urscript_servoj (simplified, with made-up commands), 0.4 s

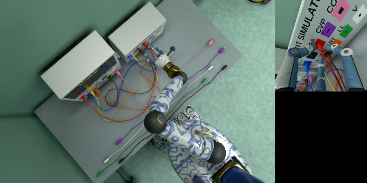R joints -27 67 -58 120 162 75 54, 660 -140 118, 95 0 -30, -30 0 -95, 28, tips 0 -22 147, 19 11 147, -19 11 147. Torso joints 563. Base. Camera 453 125 1274, 6 -5 -100, -66 -75 0
servoj([-0.4629, 1.1663, -1.0200, 2.0908, 2.8302, 1.3074, 0.9491])
rq_move(205)
set_thumb([0.000, -0.022, 0.147])
set_index([0.019, 0.011, 0.147])
set_middle([-0.019, 0.011, 0.147])
set_torso([0.563])
set_base([0.000, 0.000, 0.0000])

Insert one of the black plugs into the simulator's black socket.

servoj([-0.5087, 1.1012, -1.0856, 2.2422, 2.7391, 1.3280, 0.9669])
rq_move(210)
set_thumb([0.000, -0.020, 0.146])
set_index([0.018, 0.010, 0.147])
set_middle([-0.018, 0.010, 0.147])
set_base([0.000, 0.000, 0.0001])
